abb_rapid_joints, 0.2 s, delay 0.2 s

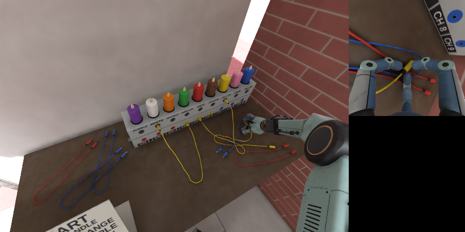R joints -2 56 76 -114 -25 141, 690 124 10, 44 41 -80, 88 -36 31, 23, tips 0 -19 132, 18 10 133, -16 10 132. Torso joints 270. Base. Head 30 51. Camera 38 249 714, 54 32 -78, 51 -86 0
MoveAbsJ [-1.9,55.6,75.6,-113.7,-25.4,140.5], vmax, fine, tool0;
g_MoveTo 22.5;
Set_thumb [0.0,-18.6,131.9];
Set_index [17.7,10.2,132.7];
Set_middle [-15.8,10.2,132.4];
Set_torso [270.4];
Set_base [0.0,0.0,0.0];
Set_head [30.4,51.0];

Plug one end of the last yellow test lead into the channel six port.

MoveAbsJ [-1.2,55.8,75.8,-112.9,-25.7,139.3], vmax, fine, tool0;
g_MoveTo 27.4;
Set_thumb [0.0,-23.2,134.5];
Set_index [17.8,11.0,132.8];
Set_middle [-19.6,7.8,133.4];
